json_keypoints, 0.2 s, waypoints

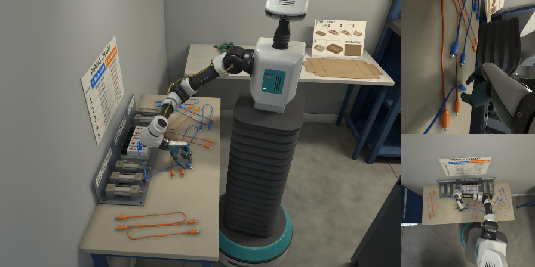R 301 -317 884, 27 60 -75, -91 41 0, 14, tips 15 26 124, 15 66 126, 6 44 74, -10 40 66, -21 39 60. Base. Camera 1273 35 1864, -76 -22 -61, -30 95 2
{"arm": {"points": [269.0, -388.9, 974.9, 316.7, -324.0, 884.4, 286.1, -310.2, 884.4], "thumb": [14.8, 26.3, 124.2], "index": [15.1, 66.3, 125.5], "middle": [6.1, 43.5, 73.9], "ring": [-10.1, 40.3, 66.2], "little": [-21.4, 39.0, 60.0]}, "base": [0.0, 0.0, 0.000]}

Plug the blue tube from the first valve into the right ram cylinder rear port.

{"arm": {"points": [268.7, -387.8, 965.6, 316.6, -323.1, 875.0, 285.7, -309.1, 875.0], "thumb": [14.8, 27.0, 124.3], "index": [15.3, 66.3, 125.5], "middle": [6.1, 43.4, 73.9], "ring": [-9.5, 39.8, 65.8], "little": [-21.2, 39.0, 60.0]}, "base": [-0.1, -0.2, 0.000]}
